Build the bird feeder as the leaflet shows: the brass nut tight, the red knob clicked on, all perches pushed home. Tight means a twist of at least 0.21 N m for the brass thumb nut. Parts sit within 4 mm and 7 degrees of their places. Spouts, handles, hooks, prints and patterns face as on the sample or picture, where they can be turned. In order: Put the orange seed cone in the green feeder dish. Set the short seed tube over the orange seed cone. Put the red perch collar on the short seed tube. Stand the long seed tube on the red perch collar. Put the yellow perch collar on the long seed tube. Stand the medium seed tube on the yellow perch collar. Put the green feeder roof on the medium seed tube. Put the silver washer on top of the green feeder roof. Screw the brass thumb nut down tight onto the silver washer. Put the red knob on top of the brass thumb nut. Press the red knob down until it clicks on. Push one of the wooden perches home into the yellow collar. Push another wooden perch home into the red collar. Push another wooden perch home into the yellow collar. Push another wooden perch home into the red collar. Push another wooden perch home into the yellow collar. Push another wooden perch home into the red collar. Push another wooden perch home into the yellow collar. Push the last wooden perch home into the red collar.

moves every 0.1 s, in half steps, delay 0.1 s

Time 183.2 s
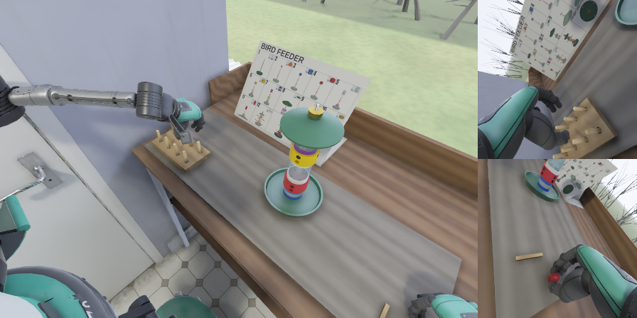C548 R586639264499600501499499600011t516533624i524560625m506559626r490540564l478539558e543560178 L457611383472592527431500428045t515483625i524423625m506424626r490460566l479461560e368561352

Rm500493497r500500497l501501497
R500498500 Lt500497500i500503500m500503500
R499492501r500500497l500500498 Lt500492500i500509500m500509500
R496482501l500500498 L500500497t500488500i500512500m500512500
R484464504r500501497l500500498 Lt500498500i500503500m500502500
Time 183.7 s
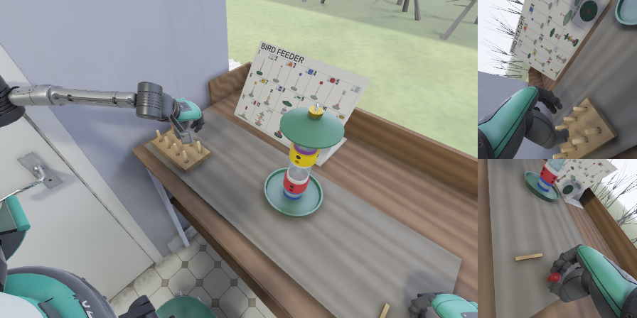C548 R586638265499600501499499600011t516533624i524560625m506559625r490540560l479540555e542560178 L457611383472592527431500428035t515479625i524429626m506429626r490460566l479461560e367561352

R471446510e491484478 Lt501488497i499506499m500506498r500500499l500500499
R455430516r500501498l500501498 L499500499t500499500i500503500m500503500r499500500l500500499
R444420521 L499502499500498500500t500497500i500504500l500499500
R438418524t501515495i498493498m500492496r500501498 Li500501500m501500500r500500501l500500501
R438416530t501517494i498492498m499491496l500501499 Lt501481494i498510497m500509496r500499498l500500499
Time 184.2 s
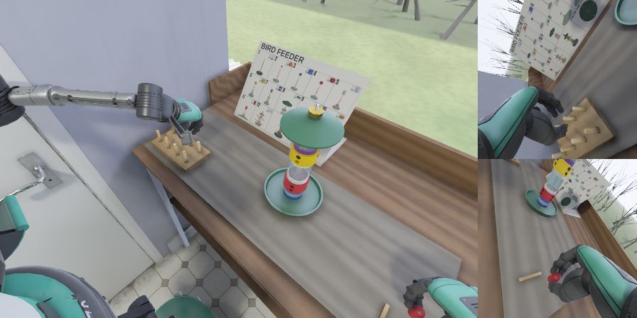C548 R575621268499600501499499600011t516533624i524560625m506559625r490541557l478541552e540557172 L457611383472592527431500427020t516471624i524436625m506436626r490460566l479461559e368561352

R439416537t501519493i498491497m499490495 Lt499499500i500501500m500501500r501500500l500501500
R443414541r499501499 Lt500492498i500504499m500504499r500500499l500500499
R444414546i499490497 Lt499509503i501495502m500496502r500500501l500500501
R447416551e511464530 Lm500497501
R449416557 Li500497501
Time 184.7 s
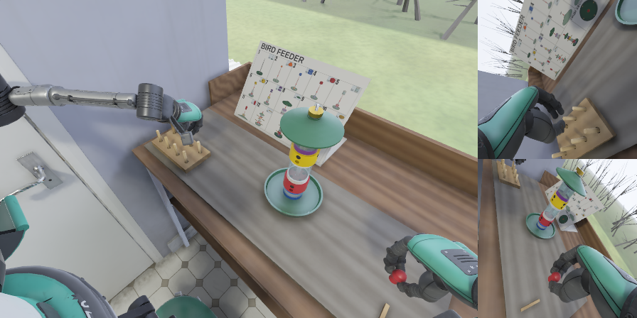C548 R560599278499600500499500600010t516534624i524560625m506558625r490543556l478542551e540554173 L457611383472592527431500427012t515466623i524439625m506439624r490460565l478461559e368561352

R452416560 Ll501500500
R453420567
R459424570
R460428575
R464432579e502446577
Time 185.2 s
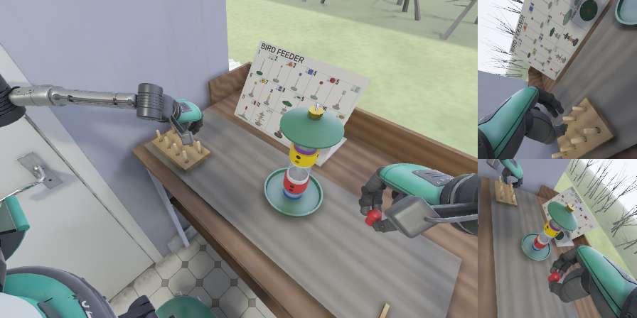C548 R548578295499600500499500600010t515534624i524560625m506558625r489543556l478542551e543542186 L457611383472592527431500427018t515470625i523437625m506437625r490460566l479461560e368561352

R466436585e496446582
R468440589e492452586
R472448594e487462593 L500500500
R476454598e481466598
R478464601t501518494i497490496m500490496e476476601
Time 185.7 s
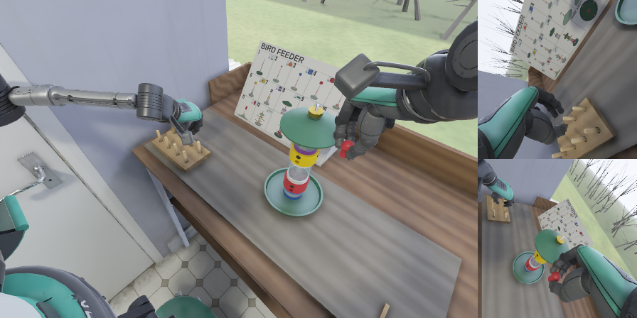C548 R540563318499600500498500600010t515534624i524560625m506558625r489543556l478542551e542529209 L457611383472592527431500427018t515470625i523437625m506437625r490460566l479461560e368561352

R483470603e470482603
R487478596
R491484582
R494490559
R498494537
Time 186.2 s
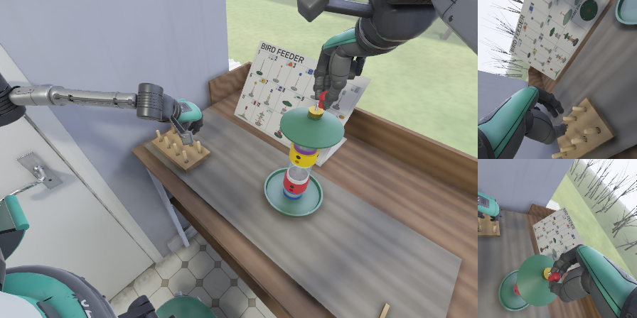C548 R535556343498600499498501600010t515533624i523560625m506558625r489543556l478542551e534526235 L457611383472592527431500427018t515470625i523437625m506437625r490460566l479461560e368561352

R501496516
hold
R501500499
hold
hold
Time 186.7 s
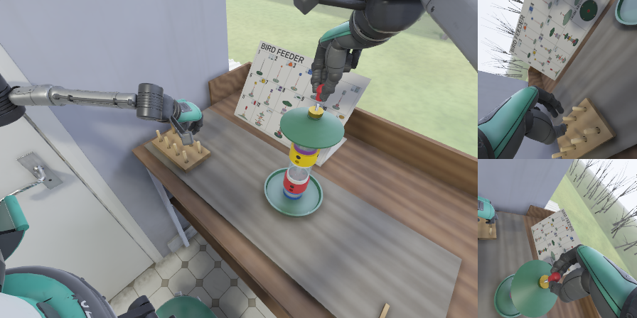C548 R535556346499600500498500600010t515533624i523560625m506558625r489543556l478542551e532526240 L457611383472592527431500427018t515470625i523437625m506437625r490460566l479461560e368561352

hold
R500500500
R499502499
R499506499501500501500
R500508497
R501510499501500501500
R501510499503500500500
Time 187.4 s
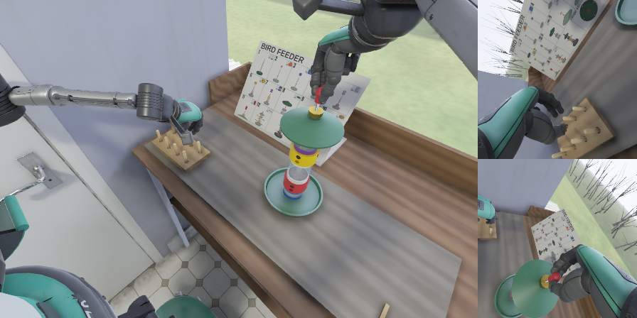C548 R535557346498600501498499600010t515533624i523560625m506558625r489543556l478542551e532527240 L457611383472592527431500427018t515470625i523437625m506437625r490460566l479461560e368561352

R501508499
R500508497
R500508500
R500510500
R500508500
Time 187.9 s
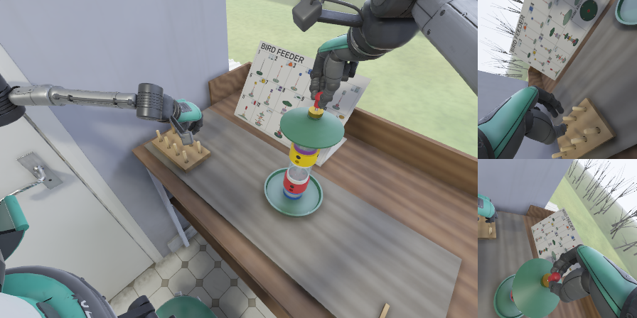C548 R535560346498600502498498600010t515533624i523560625m506558625r489543556l478542551e534528239 L457611383472592527431500427018t515470625i523437625m506437625r490460566l479461560e368561352

hold
R500502500
Rt500518494m500491496
R500500500
hold
hold
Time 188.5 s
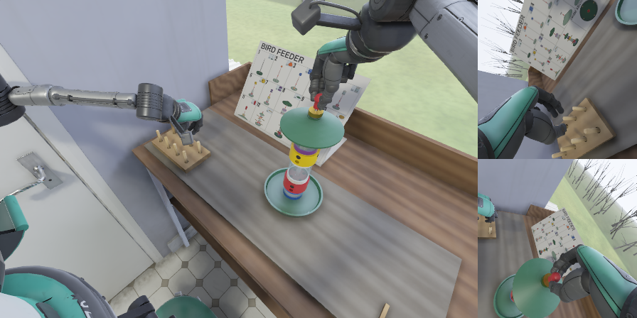C548 R535560346498600502499498600011t515533624i523560625m506558625r489543556l478542551e534528238 L457611383472592527431500427018t515470625i523437625m506437625r490460566l479461560e368561352

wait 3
Rt500518494m499492496
R500500500499504501500t500509498i499495499m500496499
R500500500499506501500t500499500i500501500m501500500
R500498500m500501500
R500498500499500499500t500499500i500502500m500502500
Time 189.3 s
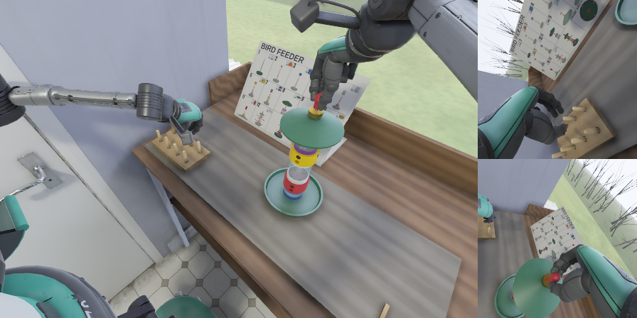C548 R535560346498600501501499600013t515531624i523561625m507559626r489543556l478542551e534528239 L457611383472592527431500427018t515470625i523437625m506437625r490460566l479461560e368561352

R497496500499496499500t500499500i500502500m500502500
R496496498499496499500t500497500i500503500m500503500
R490502498t500491500i500509500m500512499r500498503l500500502
R482508495500498500500t500488500i500513500m500515499r500498506l501498505
R476512492i500510500m500512500r500499505l501497505
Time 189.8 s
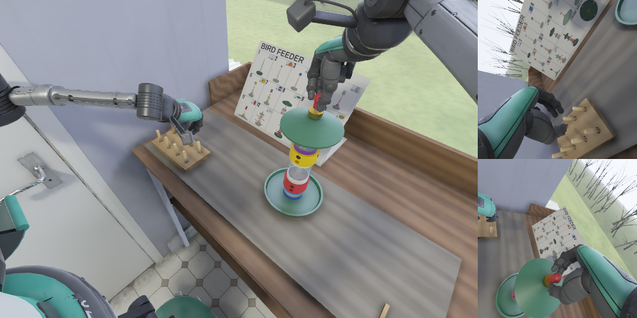C548 R534561346499600500499500600026t515526625i523567625m507567625r490541557l478542552e533528239 L457611383472592527431500427018t515470625i523437625m506437625r490460566l479461560e368561352

R473512492r500500503l501498505
R478510493r500500502l500500503
R485508495r500500502l500500502
R492504497r500500502l500500502
Rr500500502
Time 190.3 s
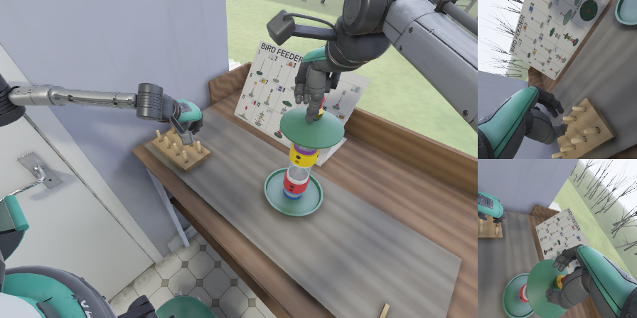C548 R528563344499600500498500600042t515518624i523575625m507576626r490541563l478540558e534527237 L457611383472592527431500427018t515470625i523437625m506437625r490460566l479461560e368561352

Rr500500502l501500501
hold
Rr500500502
hold
R500502500
R499508501499500499500
R499516501
R500520500
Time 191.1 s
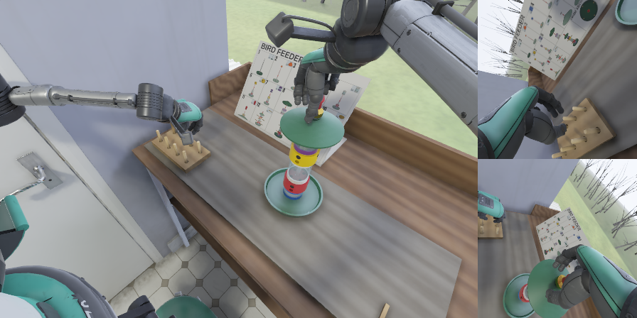C548 R528564344499600500498500600042t515518624i523575625m507576626r490541566l479539559e534528237 L457611383472592527431500427018t515470625i523437625m506437625r490460566l479461560e368561352

R501522499
R501528499r500499501
R501532499
R501532499
Rr501500504
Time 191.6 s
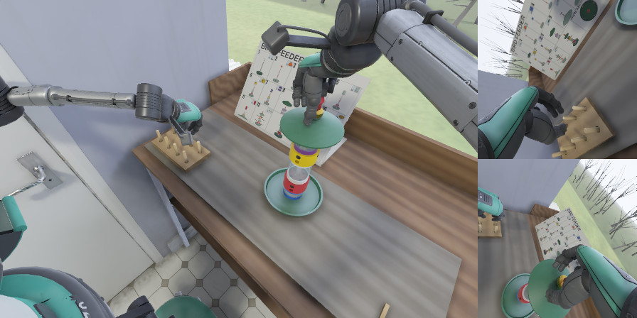C548 R528565344501600502498499600042t515518624i523575625m507576626r490540563l479539559e535528236 L456611383472592527431501427018t515470625i523437625m506437625r490460566l479461560e368561352

hold
hold
R500518497t500505500i500495500m500494500r500500504
R501506499e497496503
R501480499t500505500i500495500e491488502
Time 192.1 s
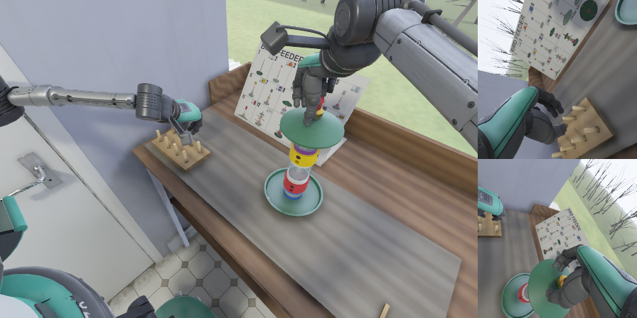C548 R528565344501600501498499600038t515520624i523573625m507573626r491541564l479539559e535528236 L456611383472592527431500427018t515470625i523437625m506437625r490460566l479461560e368561352

R501452499i500499500r499500502
R501428499t501508499i500497500m500497499r499500498l500500499
R499424499t501512497i500495499m500494498r500500497l500500497
R497444497t501500500i501500500m499500500r500499500l500500501
R499466499t500496501i500502500m500502501r500500502l500500501
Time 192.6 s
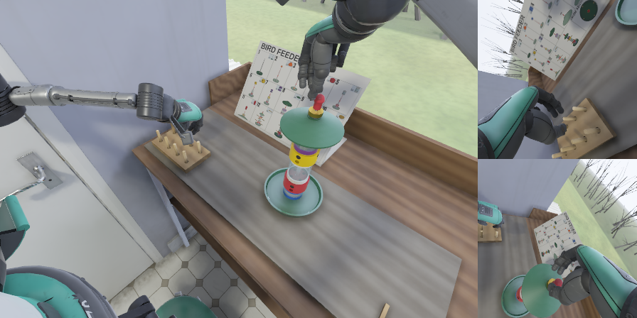C548 R528552344499600500498500600020t516531623i523566625m507566624r490540564l479540558e531524238 L457611383472592527431500427018t515470625i523437625m506437625r490460566l479461560e368561352

R500484500r500500502
R501494501
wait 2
Li500499500
Lt500504501i500493502m500503498
Lt500517502i498480503m499515486
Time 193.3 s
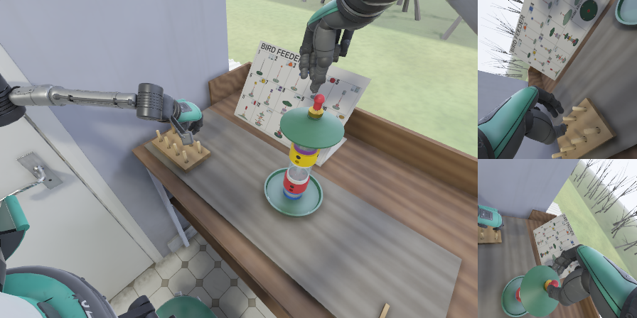C548 R528548344499600500498500600029t515525625i523570625m507569626r490540566l479539559e530523239 L457611383472592527431500427018t515470625i523437625m506437625r490460566l479461560e368561352

Lt500531501i497467501m499518468
Lt500536498i494466497m500515458
Lt500527496i494477495m501505465
Li495490497m501500482
Li497495498m501500493
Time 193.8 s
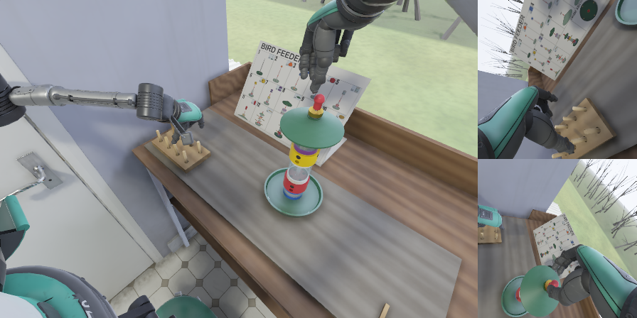C548 R528549344499600500498500600029t515525625i523570625m507569626r490540566l479539559e530523239 L457611383472592527431500427064t515506625i518399626m506457582r490460566l479461560e368561352

Lm500500497
hold
Lm500500499
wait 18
Rt500495500i500504500m500505500 L511502501501496499500t501489502i500505502
Rt500489500i500510500m500511500 L522506504506490497500t501483502i500511502
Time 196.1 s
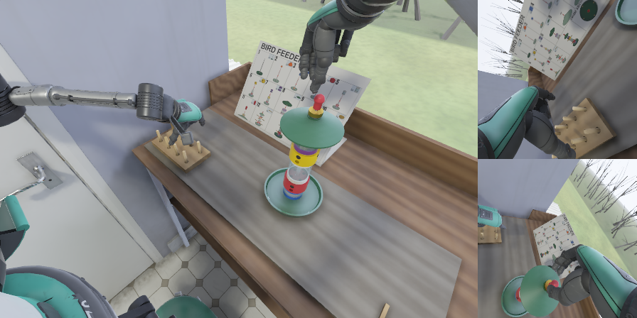C548 R528549344499600500498500600029t515525625i523570625m507569626r490540566l479539559e530523239 L457611383472592527431500427072t515512623i515394624m506456574r490460566l479461560e368561352

Rt500484500i500515500m500515500 L531512507512480495500t500483501i500511501
R501500499t500482500i500517500m500517500 L531518513517474492500t500488500i500512500
R506506492503504503500t500486500i500514500m500513500 L519528518517472492500t500489500i500511500
R512512484507508507500t500491500e517498468 L505534520516476494500t500487500i500512500
R520522468512516513500e532506443 L495532515512482495500t500485500i500512500
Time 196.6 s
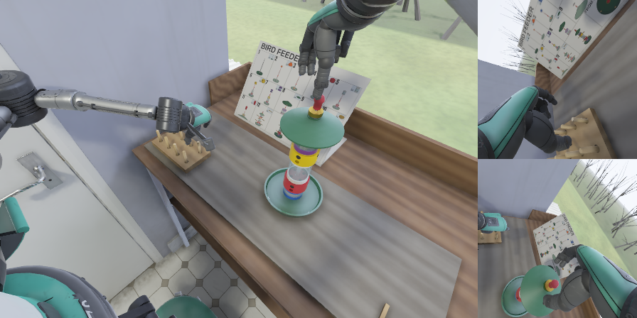C548 R529549344499600500499500600069t515505625i523589625m507589626r490540566l479539559e531523238 L463615386471590531446512417043t515491624i515411625m506456574r490460566l479461560e378564356

R528530453516524521500e542516421 L491524508507490496500i500512500
R537542439520532525500 L494512503t500491500i500512500
R540546431523534528500 Lt500492500i500512500
R537548428523536531500 Lt500498499i500505499
R534556428523536531500 Lt501482495i502519495m500500498r500500498l500500498
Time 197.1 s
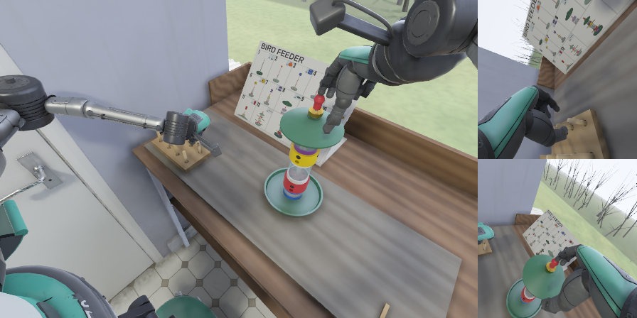C548 R536557332483597518523486596077t515501625i524595625m507592626r490540566l479539559e541528216 L462620388471589534454518413017t515474625i515429626m506456574r490460566l479461560e380566356

R527560435523536531500i500499500 Lt500498500i500504500m500500501r500500501l500500501
R521566446523536531500e503540411 Lt501488497i501512497m500500499r500500499l500500499
R512574465523536531500 Lt500507502i499494502m500500501r500500501l500500501
R505580485521536529500 Lt501494498i501507498m500500499l500500499
R497588503521536529500 Lt499507502i499493502m500500501l500500501
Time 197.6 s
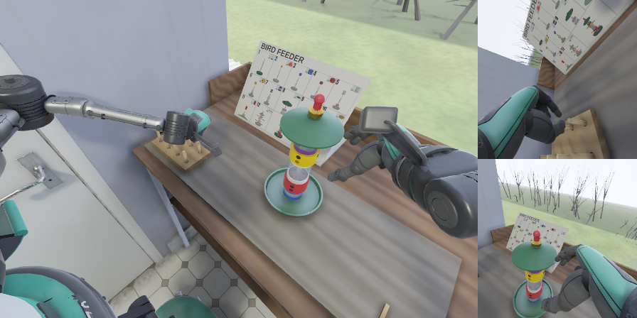C548 R542573318468583546558478578076t515501625i523592625m507592626r490540566l479539559e544539191 L462620388471589534453518413000t516464622i516442623m506456573r490460565l479461559e380566356

R492586518521536529500e515568505
R492584529524536529500 L500502500
R493584534524538529500 L500500500500498500500
R491580538527538530500
R487578542527538530500
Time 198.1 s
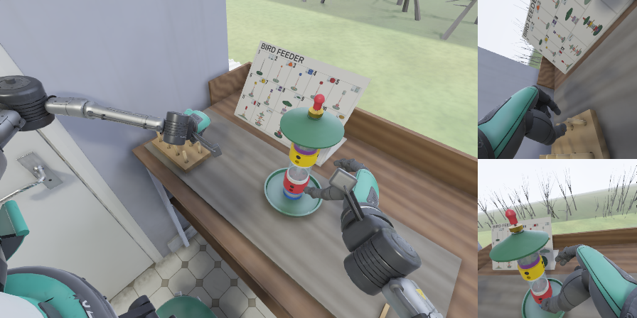C548 R541595323468562571585485551076t515501625i524592625m507592626r490540566l479539559e547557193 L462620388471589534454518413009t515470624i515436625m506456574r490460566l478461560e380566356

R487572545524536527500
R485562549519530524500e487592560
R488544555513522518500e479588557
R487530557509514510500e475576555
R488514555e478556553
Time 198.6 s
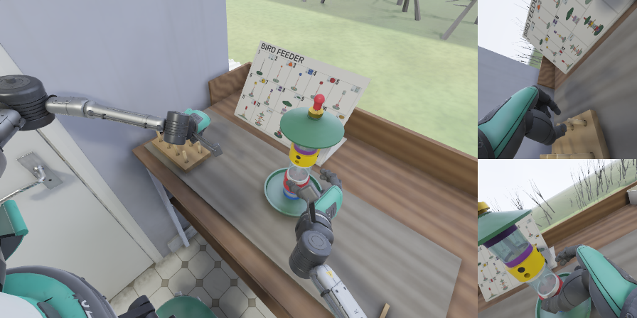C548 R538611336479541589597499524076t515501625i524592625m507592626r490540566l479539559e546581208 L462620388470589534454518413009t515470624i515436625m506456574r490460566l478461560e380566356

R488506549501502501500e481542544
R491498538e484528533
R495498524e489518521
R498498510
hold
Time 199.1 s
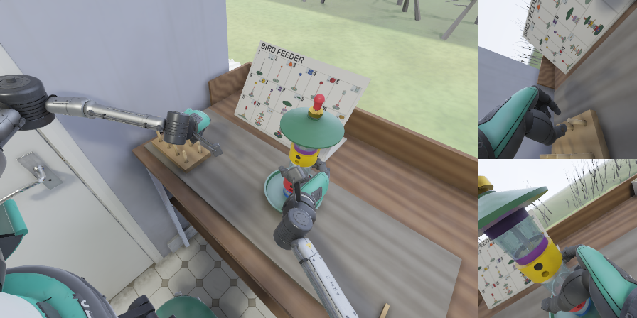C548 R536613348481539590598500521076t515501625i524592625m507592626r490540566l479539559e541591218 L462620388470589534454518413009t515470624i515436625m506456574r490460566l478461560e380566356

hold
hold
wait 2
L497516500
L497534500
L497546497
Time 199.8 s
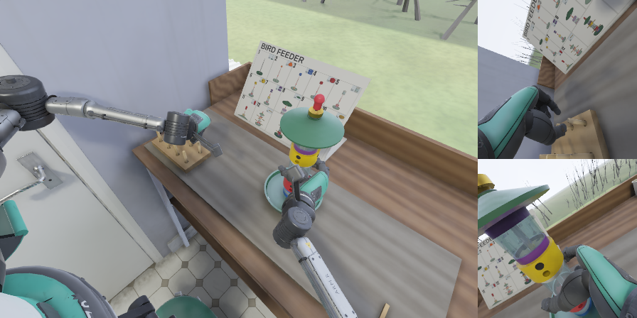C548 R535613348481539590598500521076t515501625i524592625m507592626r490540566l479539559e541591218 L462621388470589534454518413009t515470624i515436625m506456574r490460566l478461560e380566356

L499548496
L499538496
Rr499500501 L497524497
L497512497
hold
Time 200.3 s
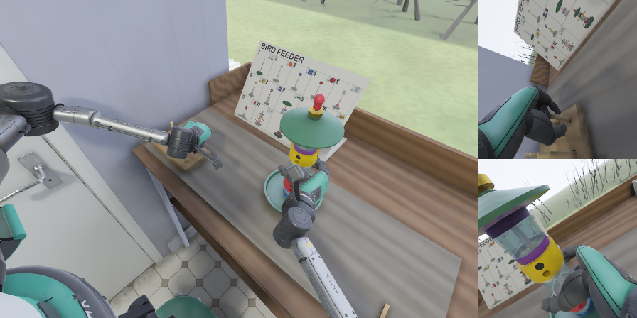C548 R535613348481539590598500521076t515501625i524592625m507592626r490540566l479539559e541591218 L461632388470589534454518413009t515470624i515436625m506456574r490460566l478461560e381570356

L500500500
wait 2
Rr501500500
Lt502499501i501501500
hold
Lt502498500
Lt501496499i501502500
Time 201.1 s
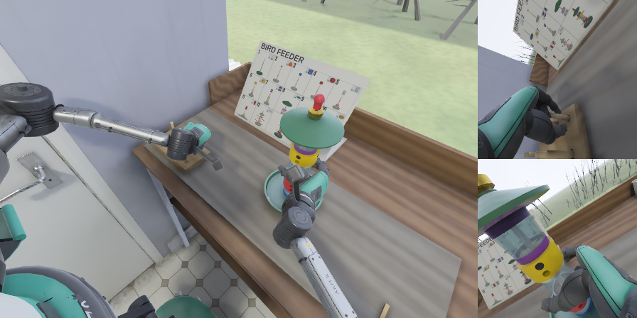C548 R535613348481539590598500521076t515501625i524592625m507592626r490540566l478539559e541591218 L461632387470589534454518413009t516470625i516436625m506456574r490460566l478461560e381570356

Lt501495499
Lm499500500
Rr500501500 Lt501497500i501502500
Lt501497500
Lt501497500
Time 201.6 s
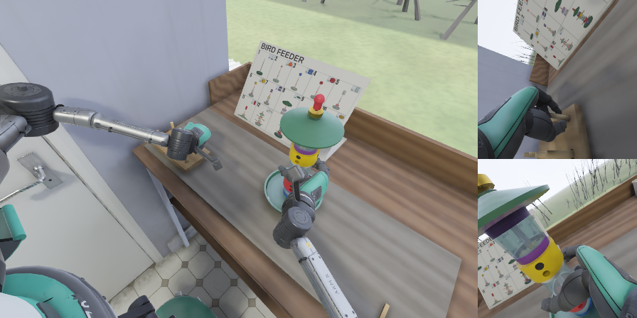C548 R535613348481539590598500521076t515501625i524592625m507592626r490540566l479539559e541591218 L461632388470589534454518413002t518464624i517438625m506456574r490460566l478461560e381570356

Lt501496500i501502500
Lt501496499
Rr499500501 Lt501495499
Rr499499501 Lt501494499i501502500
Rt500501500i500497500m500497500 Lt501494499
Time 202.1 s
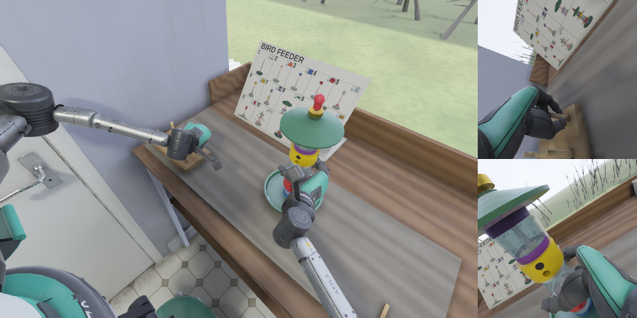C548 R535613348481539590598500521076t515501625i524592625m507592626r490541566l479540559e541591218 L461632387470589534454518413000t519461624i519438626m506456574r490460566l478461560e381570356

Rt500504500i500495500m500495500 L500496500t501494498e501490501
Ri500494500r501500500 L500488500t501494498
Ri500494500m500495500 L501476501t501493498
Rt500503500i500495500m500495500 L499468501
Rt500503500i500495500m500495500 L500460500
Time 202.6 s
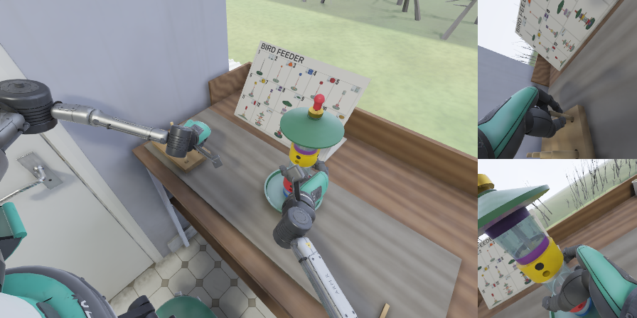C548 R536613348481539590598500521066t515505625i523585625m507586626r490540566l478539559e541591218 L461629388470589534454518413000t519458624i519437627m506456574r490460566l478461560e381568356

Rt500504500i500495500m500495500 L504454499497502497500
Ri500495500m500495500 L511454498492504494500
Rt500504500i500495500m500494500 L519458497488504490500
Ri500495500m500499499 L531466496481508482500
Rt500504500i500495500m500500499 L543470493474510478500
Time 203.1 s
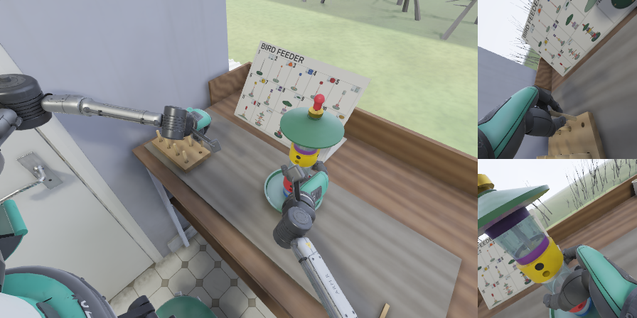C548 R536613348481539590598500521054t515510625i523578625m507580626r491540566l479539559e541591218 L464618387477593528453515413000t519457624i519436627m506456574r490460566l478461560e379565356

Rt500504500i500501500 L550476492469512472500
Rt500504500i500501500 L554478491466512469500
Rt500505500 L556480493463512469500
Rt499500500 L557480491463514469500e504494502
R500498500500496500500t501517497i499491499m499491498r500500499l500500499 L559482490465514467500
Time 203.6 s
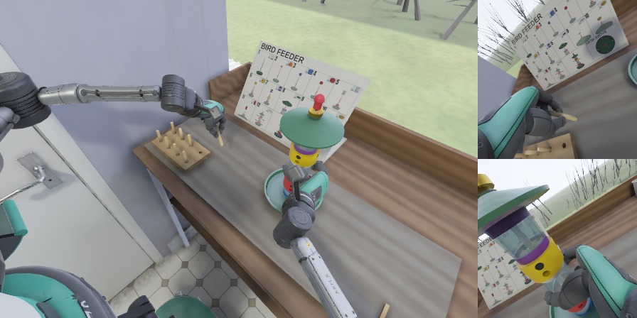C548 R535613348481539590598500521051t515514625i524578625m507581625r491540566l479539559e541591218 L479612384504600500446502416000t519457624i519436627m506456574r490460566l478461560e378564356

R500496500500492500500t503535490i498481496m499482495r500500497l500500497 L559482490463514466500
R500494500500484500500t505547482i498475493m499475492l501500497 L560482491463514466500
R501492499500476500500r500500497 L558484493465512467500
R501490499500464500500t504547481i498474493m499474492r499500497l501501498 L559484490465512467500
R503490500500456500500l500500498 L560484489465514467500
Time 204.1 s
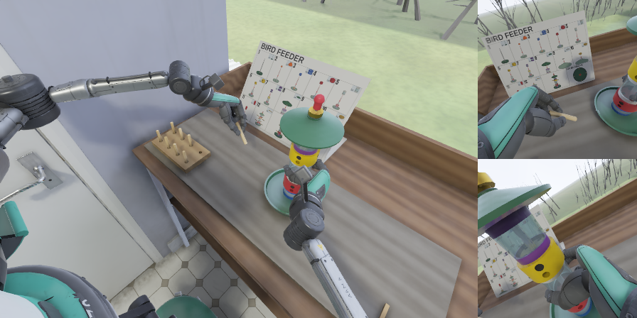C548 R535613348469539586594500534044t516517624i523575625m506578624r491540562l479540556e542589216 L496608380530589467435494424000t519457624i519436627m506456574r490460566l478461560e382566356

R503490500501452501500m500475492r500500497l500500498 L559484490463514466500
R501492501501450501500i498475493r500501497l500500498 L559486490462512467500
R501492501501448501500 L559488490463512469500
R504490502501450499500r500501497l500501498 L559488487466512469500
R508490500501452499500e499420561 L553488484469512472500
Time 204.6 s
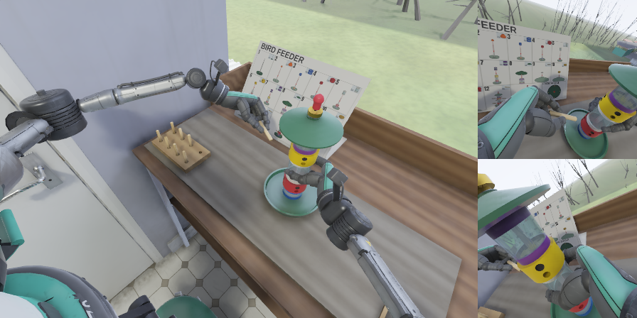C548 R534613348435538565571500571044t515518624i523575625m506578625r490541558l479540553e547574218 L513603377547562437424492436000t519457624i519436627m506456574r490460566l478461560e393574356

R506490500500450500500e487446563 L549490480473510476500
R503492500499450499500r500501499l500501499e481476569 L539492475480506481500
R501492501500452497500e475496571 L530494473488504487500
R500496500500460500500e473510565 L517496480495502494500
R499498501500468500500 L508496485
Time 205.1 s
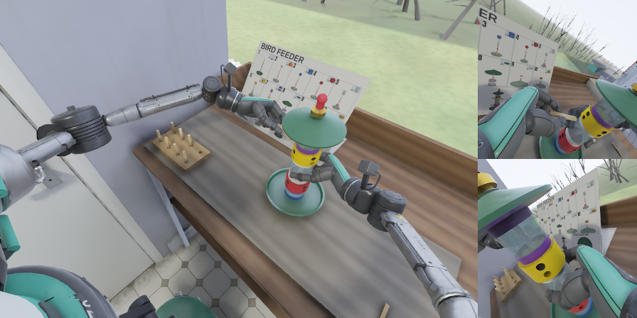C548 R534613347414539533535500594044t514518624i523575625m506578625r490542556l478542551e544562234 L524601371551540424418494443000t519457624i519436627m506456574r490460566l478461560e405583353

R497500500500478500500 L500498492
R496502501500488500500
R497502500500494500500
hold
hold
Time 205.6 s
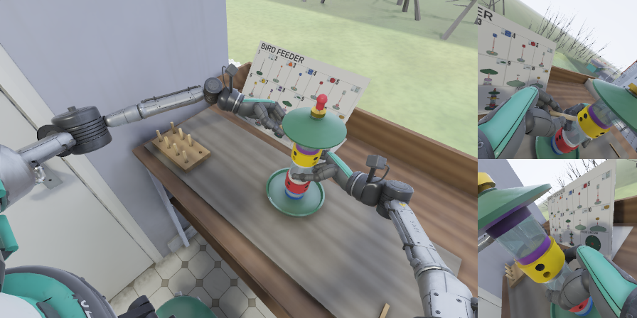C548 R534613347410539521523500597043t515518624i524575625m507578625r490542556l478542551e539566243 L525600369551540424418494443000t519457624i519436627m506456574r490460566l478461560e405583353

hold
R496500498 L502498496
L503498492500498500500
L506498486503496500500
L508498482
L507496480
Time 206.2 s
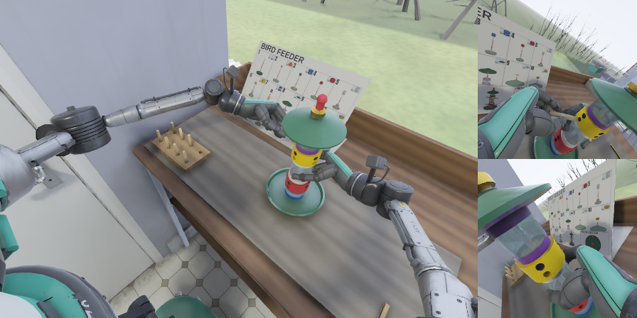C548 R534613347410539521523500597043t515518624i524575625m507578625r490542556l478542551e539566243 L526601367552541425419495441000t519457624i519436627m506456574r490460566l478461560e405583353

L507498480
L505498487
L505498490
L503498492500500500500t500499499i500503499
Lt500501499
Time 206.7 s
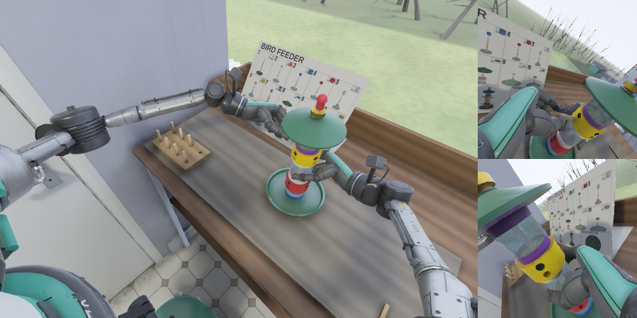C548 R534613347410539521523500597043t515518624i524575625m507578625r490542556l478542551e539566243 L527600365552541425420495441000t519457624i519436627m506456574r490460566l478461560e404583353

hold
Lt501499499
Lt501496499
hold
R496500501 L500498492501500501500
R494502505 L503500486503494503500t500498500e490486507
R491502511 L504500480504490502500t500497499
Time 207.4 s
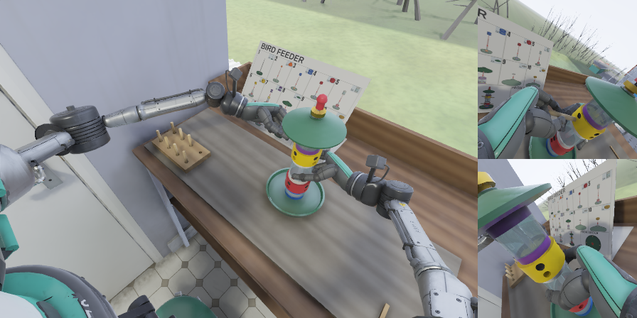C548 R534613347410539521522500597043t515518624i524574625m507578625r490542556l478542551e539566243 L527600365553542426420495440000t519457623i519435627m506456573r490460566l478461560e404583354

R490502512 L507500478t501497499
R488502514t505548481i498478494m499478493r499501499 L511502474t501495499
R488502514 L514502471
R488502514 L514502471
R490502512501500501500 L514502471
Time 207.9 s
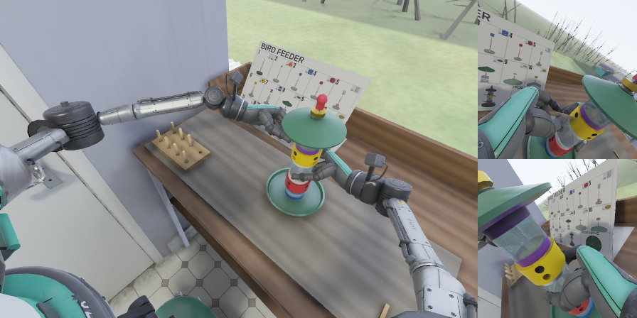C548 R534613348410539520522500598043t515514624i524570624m507574624r490543556l478542551e538567245 L528600362556543430424496436000t519457624i519436626m506456573r490460566l478461560e402581355

L514502471
R488502514 L514502471
L514504474
L512504475
L512504475t503495498m500500501
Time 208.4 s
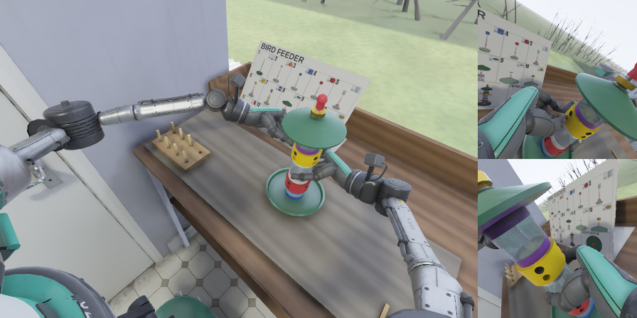C548 R534613348410538520522500598042t515513624i524569624m507573624r490543555l478542551e538567245 L530600360557544430424496435000t519457624i519436626m506455572r490460566l478461560e402580355

hold
hold
L506502486t501498500i500502500
R490502509 L497502500t499500500i500500501m500500501
R491502505 L485502525t500501500i500499500
R493502501 L468502554503500503500t500502500i500499499
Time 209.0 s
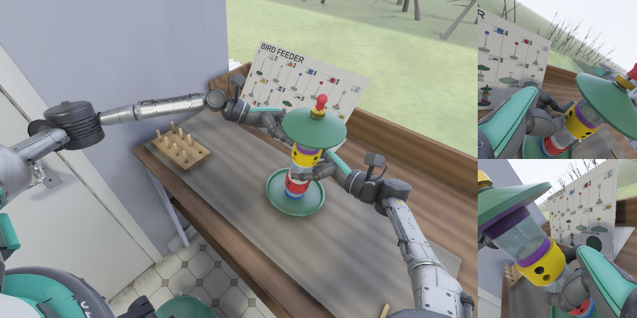C548 R534613348410538520522500598042t515514624i524569624m507573624r489543555l478542551e538567245 L529600360556543430423496436000t519457624i519435627m506455572r490460566l478461560e402581355

R497502497500500500500 L451506580510496508500t500503500i500498499e478484506
R497502494i497480494 L442512585516496515500t500503500i500498499
R499502493 L441524581526494522500t498510500i498497499m500501501
R499502493 L441538572534494528500t497510500i497500499
Rt504548482i497478493m498479492 L440546565538492530500i497503500m500502501
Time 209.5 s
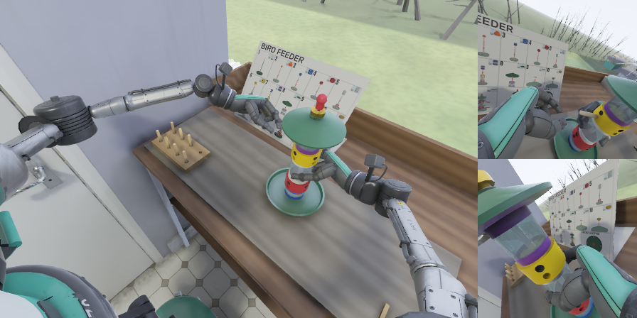C548 R534613348410539520522499598042t516516624i524571625m507574624r489544556l478542551e539566244 L517604378553556436425495434004t519462624i519432626m506455573r490460566l478461560e397577356

L436552558540492532500i498504500
L434556549541492533500t499502500m500501501
L431556544541492533500i499502500
L429556538540492532500e465478500
L425554533540492532500
